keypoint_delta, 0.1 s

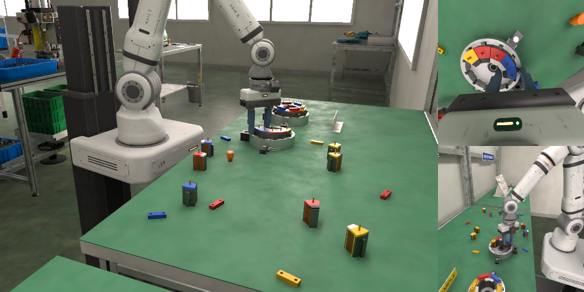R 121 340 1057, 0 100 0, -92 0 -39, 40. Base. Camera 389, 0 35 94, 100 -1 0

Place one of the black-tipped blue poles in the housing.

R500499500506499503492499497 B500500500
